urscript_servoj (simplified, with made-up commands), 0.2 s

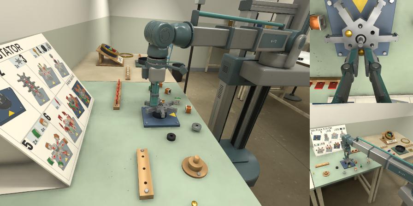R joints 67 92 147 161 -1 -93 23, 344 -706 923, -2 0 -100, 100 0 -2, 10. Torso joints 636. Camera 885 -799 1204, -87 16 -47, 14 99 7
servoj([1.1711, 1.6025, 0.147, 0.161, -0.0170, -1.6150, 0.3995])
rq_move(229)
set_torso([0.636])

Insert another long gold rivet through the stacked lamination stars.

servoj([1.1711, 1.5986, 0.147, 0.161, -0.0171, -1.6107, 0.3996])
rq_move(255)
